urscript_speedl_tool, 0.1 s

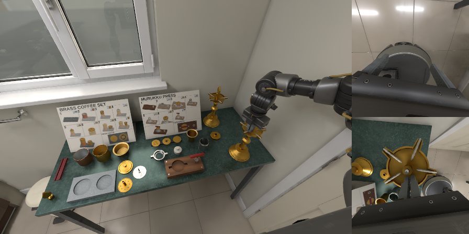R 393 569 502, 12 99 7, 51 0 -86, 4. L -296 1100 -184, 0 99 11, 0 -11 99, 110. Base. Camera 1622, 0 69 72, 100 0 0

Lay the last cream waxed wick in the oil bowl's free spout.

speedl(in_tool([-0.008, -0.005, 0.010, 0.04, -0.08, 0.01]), a=5) # right
rq_move(255) # right
speedl(in_tool([0.000, 0.000, 0.000, 0.00, 0.00, 0.00]), a=5) # left
rq_move(0) # left
set_base([0.000, 0.000, 0.00])
